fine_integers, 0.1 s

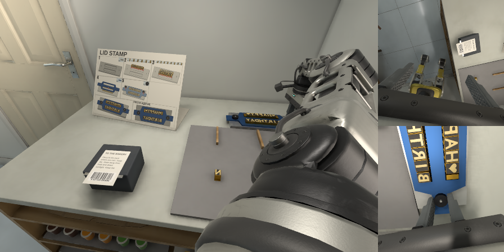R 88 -798 897, 0 0 -100, 58 -81 0, 27. L 402 -42 1276, 0 0 -100, 0 -100 0, 110. Base. Head -55 35. Camera 91 -72 1278, 47 -67 -58, -82 -58 0
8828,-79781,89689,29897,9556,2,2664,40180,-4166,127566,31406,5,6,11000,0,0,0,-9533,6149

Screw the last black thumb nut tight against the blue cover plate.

8820,-79777,89694,30458,7581,-1,1255,40162,-4173,127571,31409,2,6,11000,6,0,3,-9530,6149
